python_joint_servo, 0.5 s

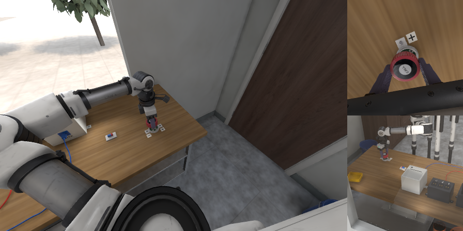R joints -60 110 87 116 -110 -84 -153, 671 -3 56, -1 -1 -100, -99 -14 1, 57. Torso joints 552. Base. Camera 249 -19 497, 69 -17 -70, -23 -97 0
arm.servo_j([-1.045, 1.914, 1.523, 2.018, -1.912, -1.464, -2.672])
arm.gripper.move(0.057)
torso.move(0.552)
base.move(0.000, 0.000, 0.000)

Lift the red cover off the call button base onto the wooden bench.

arm.servo_j([-0.912, 1.840, 1.602, 1.704, -1.837, -1.504, -2.268])
arm.gripper.move(0.044)
